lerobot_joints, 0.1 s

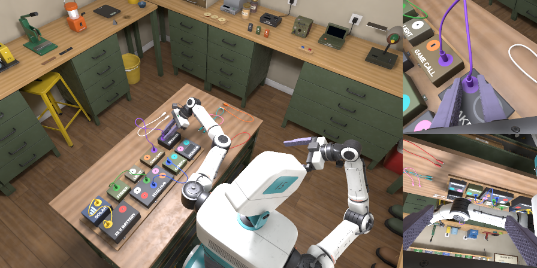R joints 85 20 -33 94 111 -96 -17, 382 21 381, -15 78 -61, -98 -19 0, 128. L joints 83 7 84 59 57 86 83, 343 662 90, -58 37 -73, 52 85 1, 28. Torso joints 359. Base. Camera -359 -79 1325, 52 36 -77, 58 -81 1
{"right_j1.pos": 85.1, "right_j2.pos": 19.7, "right_j3.pos": -33.2, "right_j4.pos": 94.4, "right_j5.pos": 111.3, "right_j6.pos": -96.5, "right_j7.pos": -16.6, "right_grip.pos": 100, "left_j1.pos": 83.1, "left_j2.pos": 7.5, "left_j3.pos": 83.9, "left_j4.pos": 59.1, "left_j5.pos": 56.5, "left_j6.pos": 86.1, "left_j7.pos": 83.5, "left_grip.pos": 22, "t1.pos": 358.6, "forward.pos": 0.0, "left.pos": 0.0, "turn_left.pos": 0.0}

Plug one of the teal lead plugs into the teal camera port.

{"right_j1.pos": 84.9, "right_j2.pos": 19.8, "right_j3.pos": -33.2, "right_j4.pos": 94.5, "right_j5.pos": 111.3, "right_j6.pos": -96.4, "right_j7.pos": -16.6, "right_grip.pos": 100, "left_j1.pos": 85.9, "left_j2.pos": 7.3, "left_j3.pos": 82.3, "left_j4.pos": 56.8, "left_j5.pos": 55.2, "left_j6.pos": 89.8, "left_j7.pos": 83.5, "left_grip.pos": 22, "t1.pos": 358.8, "forward.pos": 0.2, "left.pos": 0.1, "turn_left.pos": 0.0}
